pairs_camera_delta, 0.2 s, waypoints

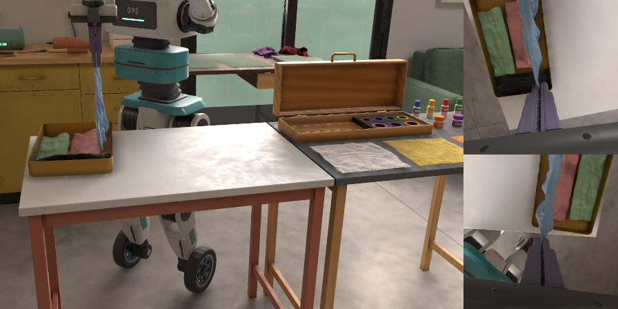R -451 -353 1795, -2 94 35, -98 5 -21, 2. L -400 -272 1581, -3 94 34, 98 -4 21, 2. Base. Camera 618, 3 -94 -35

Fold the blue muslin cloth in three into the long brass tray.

R: position x=+6 y=+7 z=+4 rotation rx=+0.0 ry=-0.1 rz=+0.0 grip=-2 | L: position x=+6 y=+7 z=+4 rotation rx=+0.0 ry=+0.0 rz=+0.1 grip=+1 | base forward=+0 left=+0 turn_left=+0.0
